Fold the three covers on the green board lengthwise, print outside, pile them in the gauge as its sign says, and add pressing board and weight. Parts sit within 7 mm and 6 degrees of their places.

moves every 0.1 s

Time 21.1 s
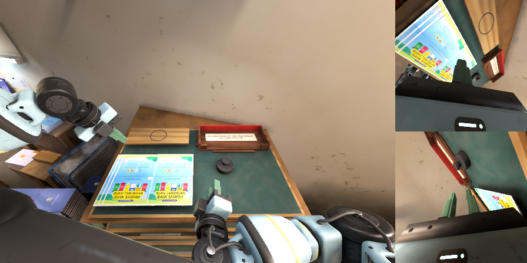C541 R508610313511532594461588474024e578592275 L435590344530591530565458564000e361555278 E515541

R484507484511494486500e486519490
R484508483511493486496e488522485
R484509483511493486500e490522484
R484510483511493486497e491521483
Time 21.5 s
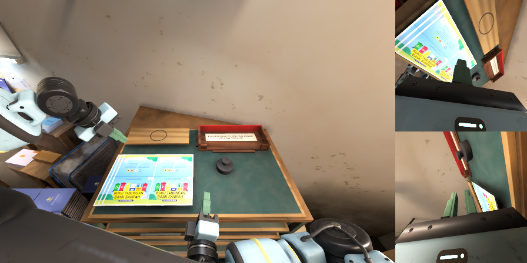C541 R501614305506514599482598487017e573601270 L435590344530591530565458564000e361555278 E515541

R484512485510494487500e491519484
R485516489508495489500e492518484
R486522494505497493500e494520479
R488525499503498496500e495521475
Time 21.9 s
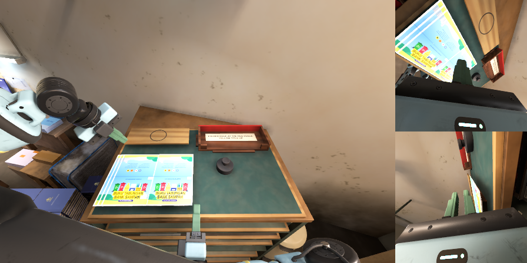C541 R495620300501501600498600499014e569609262 L435590344530591529565458564000e361555278 E515541

R491524502e496519476
R495522503e497515480
R497513502e498508488
hold
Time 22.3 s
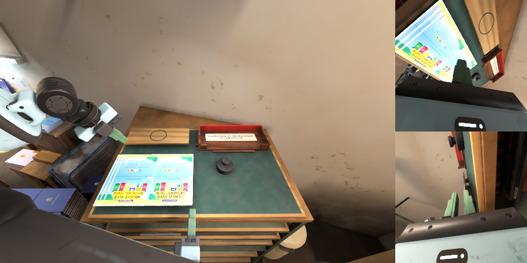C541 R492629301500500600500600500014e568616253 L435590344530591530565458564000e361555278 E515541

hold
hold
hold
R500503506
R500505512500499501500
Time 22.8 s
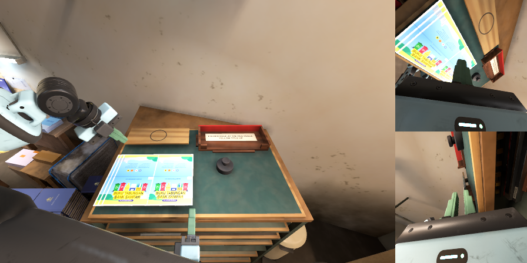C541 R492630302500500600500600500014e568616254 L435590344530591530565458564000e361555279 E515541

R500504518
R501502520
R500500519
R500500516
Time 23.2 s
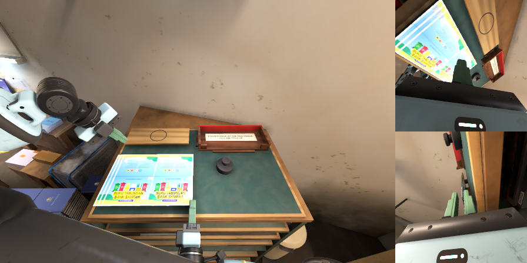C541 R492631310499500600499600500014e568614256 L435590344530591530565458564000e361555278 E515541

R500500509
R500500503
hold
R500500500500500500486
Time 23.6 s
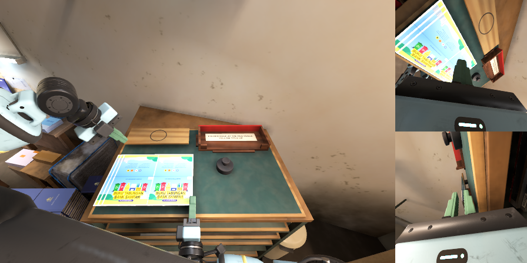C541 R492631313499500600499600500014e568614256 L435590344530591530565458564000e361555278 E515541

hold
hold
hold
R500496500499500500500
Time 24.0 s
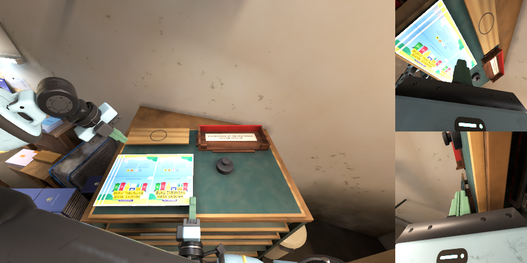C541 R492631313499500600499600500000e568614256 L435590344530591530565458564000e361555278 E515541

R501489500497500500500e504496506
R502486500496500500500e505495507
R501488500496500500500
R501492500
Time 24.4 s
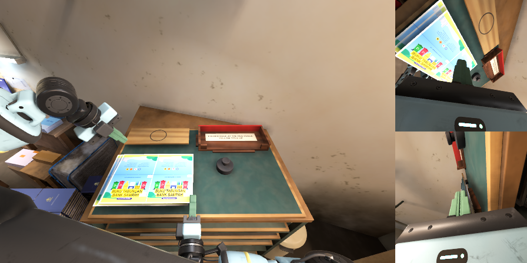C541 R492626312499505600499600495000e569612258 L435590344530591530565458564000e361554278 E515541

hold
hold
hold
R504489499494500500500
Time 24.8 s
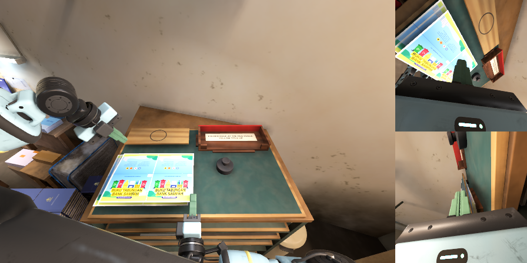C541 R493625312499507600499600493000e570612258 L435590344530591530565458564000e361554278 E515541

R509477497488500500500
R513468496484500501500e514489508
R515465496482500501500e511488511
R515462498482500500500e507488512
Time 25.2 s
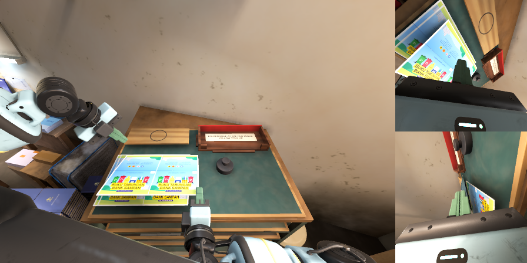C541 R498611311498531595499595469000e575608262 L435590344530591530565458564000e361554278 E515541

R515463499482500500500e502489512
R516463499482500500500e498487513
R516466498482500500500e495488514
R515475499485500500500
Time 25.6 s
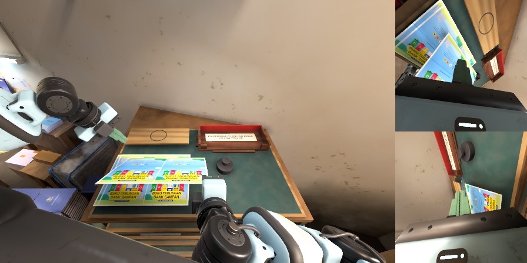C541 R505595310498554584499584446000e574603267 L435590344530591530565458564000e361554278 E515541

R511483499490499501500e505480517
R510486499492500501500e520453530
R512487499493501500500e525443532
R517486498491501500500e524450521
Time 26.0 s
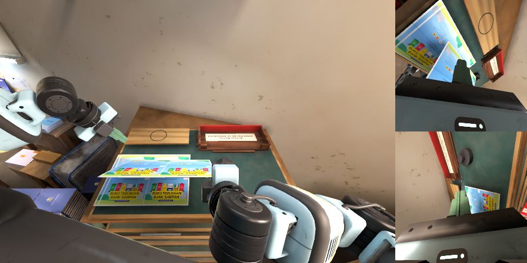C541 R510590310498564577499577436000e581587277 L435590344530591530565458564000e361554278 E515541

R525483496485500500500e527460510
R535477493482500500500e534461502
R542479491481499500500e544458494
R547482490481499500500e551455485
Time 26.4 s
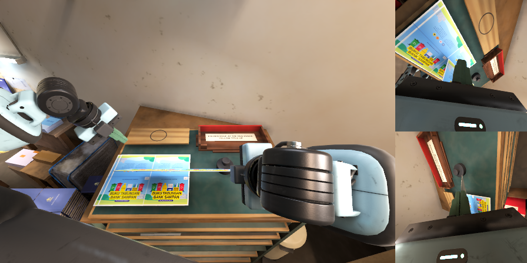C541 R526581307498581558500558419000e595569279 L435591344530591529565458564000e361554278 E515541

R549484489481500500500e553453476
R551487487481500500500e552454467
R552491485481500500500e549459460
R552496483483500501500e543470455
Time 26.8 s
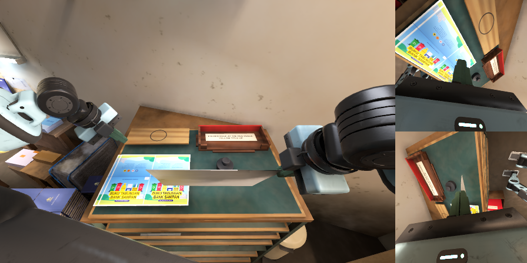C541 R548576302498594534500534406000e617550266 L435591344530591529565458564000e361555278 E515541

R551502479486500501500e537487453
R550509476488500500500
R548515474490500500500
R545519474493500500500 L504501497
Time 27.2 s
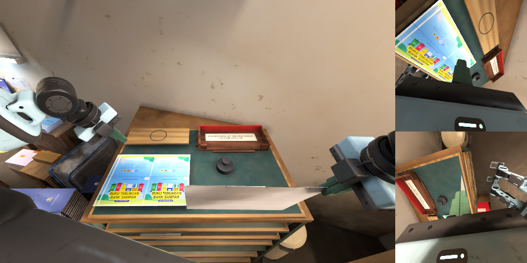C541 R569581291498598519500519402000e632548245 L435590344530591530565458564000e361554278 E515541

R542525476494500499500 L515507490
R535528487497500499500 L527512483
R523528511504500500500 L536515478
R511524532510500500500 L540517476
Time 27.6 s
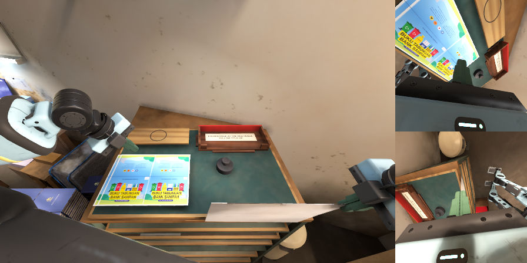C541 R582592291498598520500520402000e638552228 L448595337530591530565458564000e364559283 E515541

R504520543515500499500 L541518475
R501525541517501499500 L541518475
R501537528517501499500 L543518475
R501537514518501500500 L543516475
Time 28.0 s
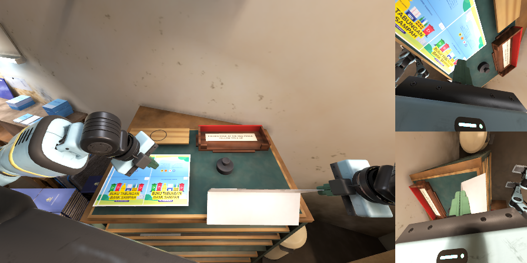C541 R582603305498590543500543410000e637558227 L465603325529591529565458564000e374571291 E515541

R500533500519500500500 L542516475e536527522
R499530493520500500500 L542518476e539527521
R499529491520500500500 L543519479
R500529490519500500500 L545520483500500500500
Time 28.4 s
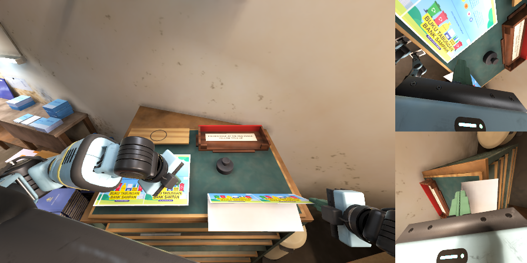C541 R583616302498575567500567425000e638563214 L484611316529591530565458564000e391583301 E515541

R500523490519500500500 L546520486
R500518491519500500500 L545520487
R500516492519500500500e496514480 L545520489
R500515492519500499500e494518481 L545521492
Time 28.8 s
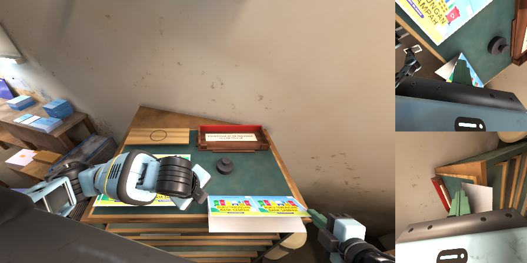C541 R582624298498554584499584446000e637567204 L504620311529591530565458564000e412593305 E515541

R500515493519500499500e493520484 L543521493
R500514494519500500500 L538519494
R499516494519500500500 L532521495
R499513496517500500500 L526518497
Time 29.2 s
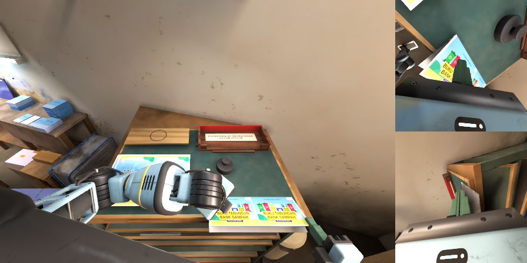C541 R582631296499529596498596471000e634576199 L519628309529591530565458564000e428599305 E515541

R499510497512500500500 L520516498
R499506498507500500500 L514511499
R500503499503500500500 L507506499
R500501500
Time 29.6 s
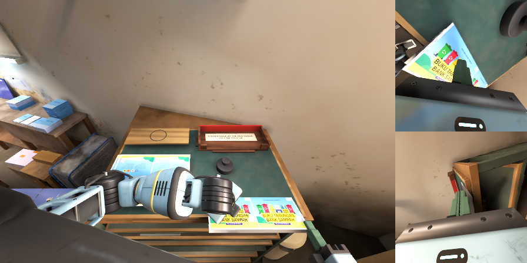C541 R582633295499519598498598481000e632581198 L524632308529591530565458564000e433601303 E515541

hold
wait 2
L500501499500500499500
R500500500500500500510 L501502498
R500499500500500500509 L501502498
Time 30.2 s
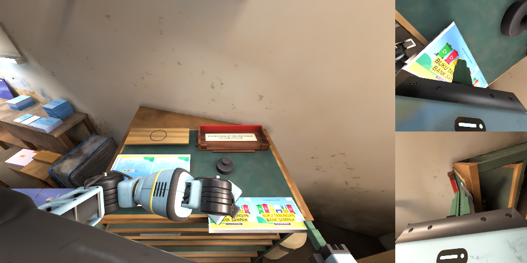C541 R582633295499519598498598481008e632581198 L525633308530591530564458564000e433601303 E515541

R501499500
R507499498
R512500494
R511500483
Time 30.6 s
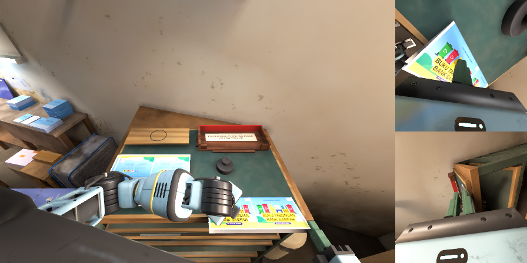C541 R585633294499519598498598481008e633578197 L525633307530591530564458564000e433601303 E515541

R505501474501500500524 L500501500
R491503478504500499500 L500502500
R476506489507500499524 L500504500
R464507497508500499500 L500505500
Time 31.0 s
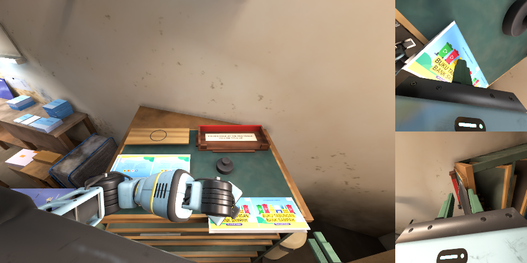C541 R582634286499514599499599486036e632580194 L525634307530591530564458564000e433602303 E515541

R458507499507500500500 L499505500
R457505501506500500500
R460504503504500500500e478533507 L500501500
R471503509503500500500e483524510
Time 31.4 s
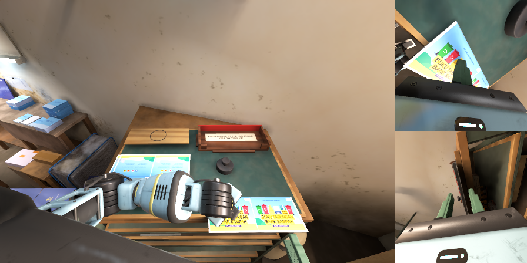C541 R564636286499505600499600495036e622596196 L525635307530591530564458564000e433602302 E515541

R484502515
R493501517
R498500516
R500500510
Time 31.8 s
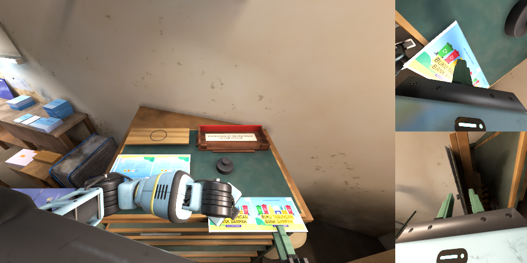C541 R559637293499504600499600496036e618601200 L525635308530591530564458564000e433602302 E515541

R501500503
hold
hold
R500500500500500500464
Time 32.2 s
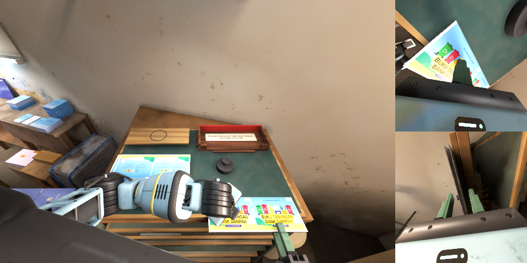C541 R560637293499504600499600496035e618601200 L525635308530591530564458564000e433602302 E515541

hold
hold
hold
hold
hold
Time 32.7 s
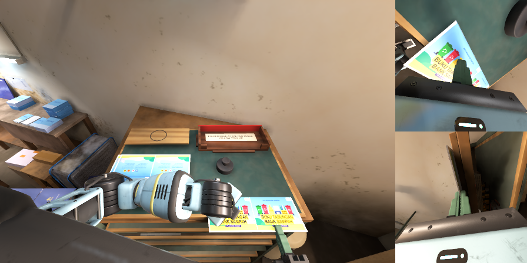C541 R560637293499503600499600497001e618602200 L525635308530591530564458564000e433602302 E515541

L499498501
L494486502
L488473504
L480465507
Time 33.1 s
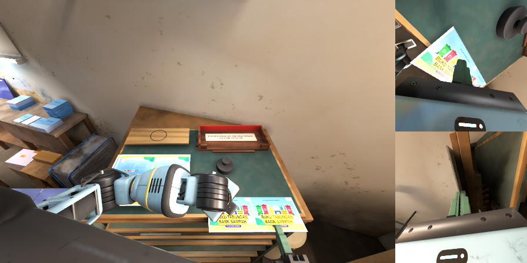C541 R560637293499503600499600497001e618602200 L521628309530590530564457564000e431600304 E515541

R500498500 L472463511
R499485501498500500500 L465468515
R498471504495500500500 L460474517
R498459509494500500500 L456479518
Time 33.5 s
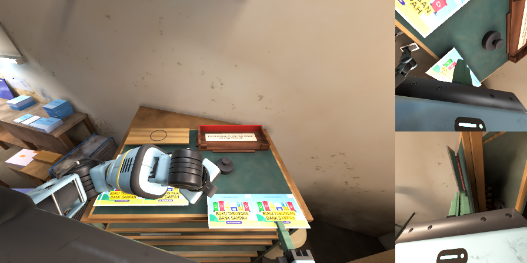C541 R559628295499508600499600492001e620599200 L505614315531590530564457564000e419593307 E515541

R498455514493500501500e512487512 L455481519
R497460525494500501500e508493523 L456482519
R497469537495500500500 L456483519
R497481547497500500500 L455484519
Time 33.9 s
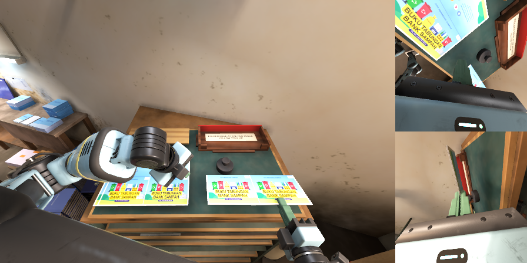C541 R558613307499516599499599484001e623596209 L486607323531590530564457564000e399585305 E515541

R498491551498500500500 L455484519
R498496552498500500500 L455484519
R498497553498500501500e489503540 L455484519
R499497553498500501500 L454486519
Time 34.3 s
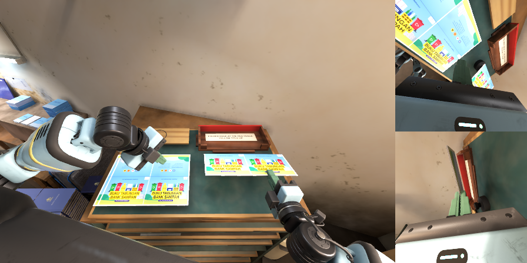C541 R557611330499519598499598481001e619600225 L466600331531590530564457563000e380574297 E515541

R499497552498500500500 L454486520
R498497552498500500500 L454486519
R498496552 L455486519
R499497552498500500500 L457487518
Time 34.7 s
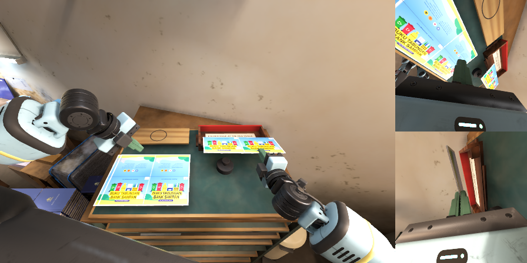C541 R556609352499521598499598479001e612599242 L447594340531590530564457564000e366563285 E515541

R499498552e483490538 L460488517
R499498550498500500500 L469490513
R499499545 L479493509
R499499535499500500500 L490497504
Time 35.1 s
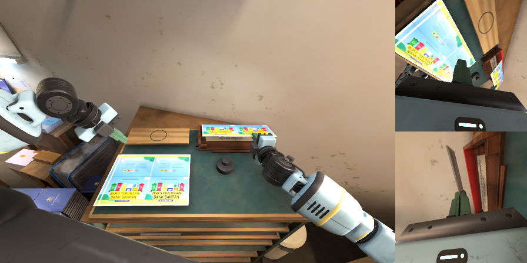C541 R555608373498523597499597477001e604595257 L435590345531590530564457564000e361555278 E515541

R499499524499500500500 L497499501
R500500511
R501501503 L500500500
hold
hold
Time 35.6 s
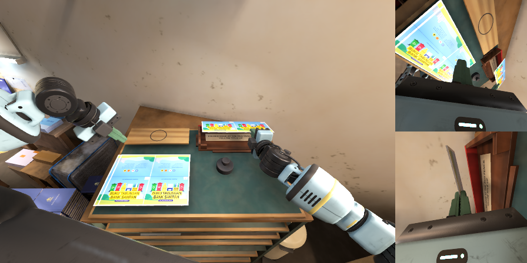C541 R555608378498524597499597476001e601593261 L435590345530590530564457564000e361555278 E515541

R500499502495500500500
R499498505489500500500
R500497508485500500500
R499498509483499500500
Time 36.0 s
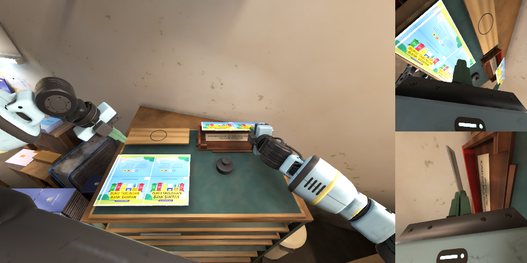C541 R555608380499537593499593463001e601587266 L435590345530590530564457564000e361555278 E515541

R499497511483499499500
R499498511483500499500
R498500511483500500500
R498503511484499500500
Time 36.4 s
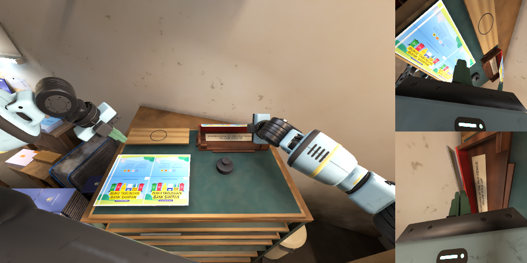C541 R555607385499559581501581441001e597575275 L435590345530590530564457564000e361555278 E515541

R499512509489499500500
R500521507495500500500
R500526503500500500500
R500522501504500500500
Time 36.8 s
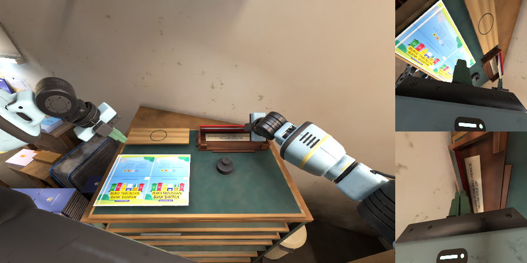C541 R554614388498566575501575434001e592575279 L435590345530590530564457564000e361555278 E515541

R500519498508500500500e504515491
R501515495512501500500e508518487
R500511495511500500500
R500507496508500500500
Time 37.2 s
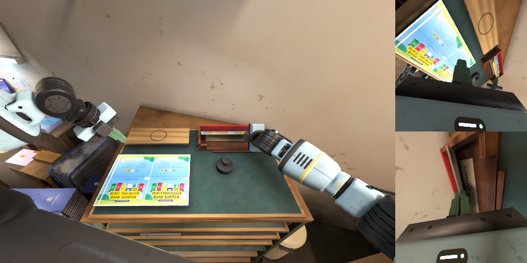C541 R554621386498555583501583445001e594582274 L435590345530590530564457564000e361555278 E515541

R500503498505500500500
hold
hold
R500502499500500500514
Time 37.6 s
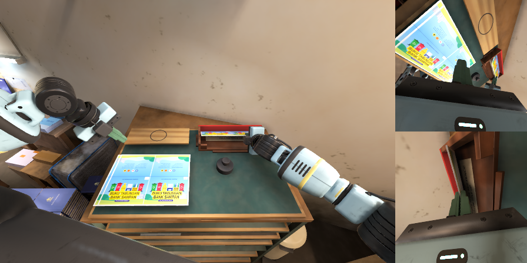C541 R554622386498551586501586449001e594584273 L435590345530590530564457564000e361555278 E515541

R500504498500500500529
R500506496
R500507496500500500526
R500508495
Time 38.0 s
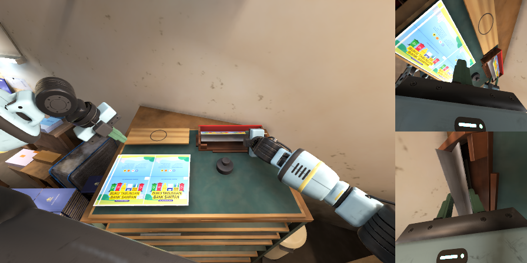C541 R554625384498552586501586448043e595586272 L435590345530590530564457564000e361555278 E515541

R500506494
R500502484
R500497473
R500489465
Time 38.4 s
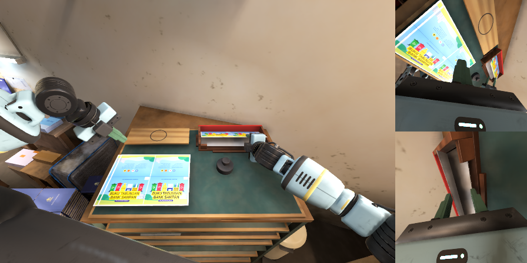C541 R554625377498552586501586449044e599588267 L435590345531590530564457564000e361555278 E515541

R496481461501500500489
R488481457505500500500
R479484455508500501487
R474486453509501501500
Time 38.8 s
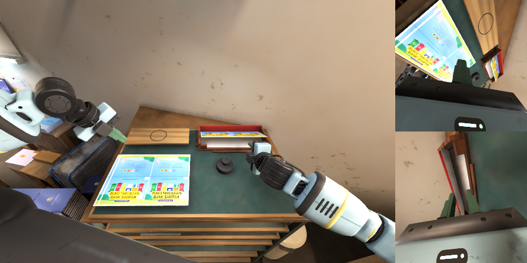C541 R550618359498546589500589454023e607592257 L435590345531590530564457564000e361555278 E515541

R472487454510501500491e501518481
R470491455510500500500
R467494456510500500500
R463497458510500500500
